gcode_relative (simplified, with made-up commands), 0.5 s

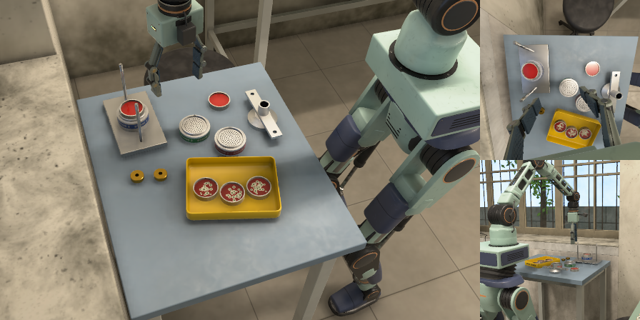R 553 -126 166, 1 -1 -100, -95 -31 -1, 92. Base. Camera 733 699 929, -24 -58 -78, -95 32 5

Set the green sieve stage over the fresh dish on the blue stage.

G91 G1 X-28.8 Y13.6 Z-88.9
